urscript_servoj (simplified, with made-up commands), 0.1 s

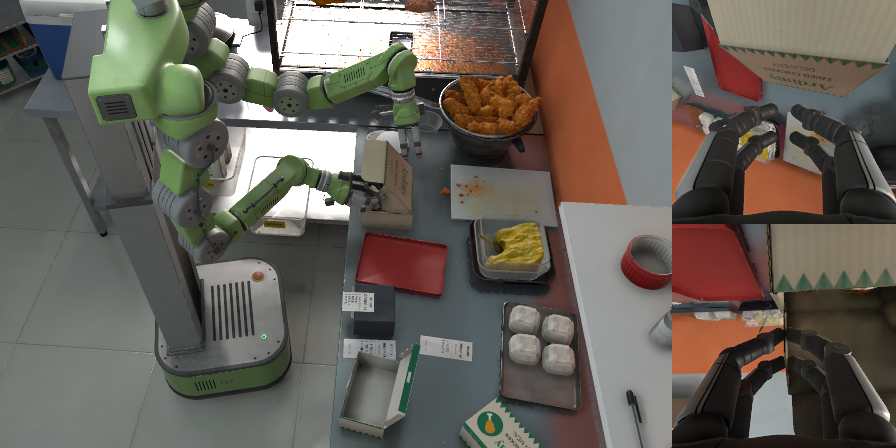R joints -37 -23 19 104 100 70 137, 524 -105 120, 91 -26 -33, 28 96 2, 0, tips 18 -5 146, 18 8 146, -18 10 145, -18 -4 144. L joints -14 28 36 56 151 133 51, 626 -27 209, 13 -38 -92, 23 91 -35, 14, tips 18 15 146, 18 -15 146, -18 -15 147, -18 15 147. Torso joints 667. Base. Camera 225 -1218 1391, 10 63 -77, 99 -16 -1
right: servoj([-0.6382, -0.3954, 0.3272, 1.8146, 1.7439, 1.2208, 2.3972])
right: rq_move(255)
right: set_thumb([0.018, -0.005, 0.146])
right: set_index([0.018, 0.008, 0.146])
right: set_middle([-0.018, 0.010, 0.145])
right: set_ring([-0.018, -0.004, 0.144])
left: servoj([-0.2463, 0.4849, 0.6240, 0.9838, 2.6381, 2.3295, 0.8918])
left: rq_move(227)
left: set_thumb([0.018, 0.015, 0.146])
left: set_index([0.018, -0.015, 0.146])
left: set_middle([-0.018, -0.015, 0.147])
left: set_ring([-0.018, 0.015, 0.147])
set_torso([0.667])
set_base([0.000, 0.000, 0.0000])

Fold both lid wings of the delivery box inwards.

right: servoj([-0.6360, -0.3927, 0.3276, 1.8111, 1.7469, 1.2196, 2.3944])
right: set_thumb([0.018, -0.006, 0.146])
right: set_index([0.018, 0.009, 0.146])
right: set_middle([-0.018, 0.011, 0.145])
right: set_ring([-0.018, -0.005, 0.144])
left: servoj([-0.2755, 0.4687, 0.5851, 0.9860, 2.6855, 2.3013, 0.9232])
left: rq_move(226)
left: set_index([0.018, -0.014, 0.146])
left: set_middle([-0.018, -0.016, 0.147])
left: set_ring([-0.018, 0.014, 0.147])
set_base([0.000, 0.000, 0.0003])
